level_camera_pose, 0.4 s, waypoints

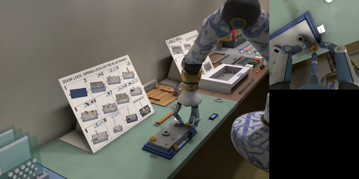R 206 555 1044, 0 100 1, 100 0 -3, 33, tips 0 -24 146, 22 13 146, -20 13 147. Base. Camera 1426, -1 36 93, 100 2 0
R551639511500600501600500497033t500500500i500500500m500500500 B500500500

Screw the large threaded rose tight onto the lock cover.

R552631512500600501600500499052t500488500i509505500m490505500
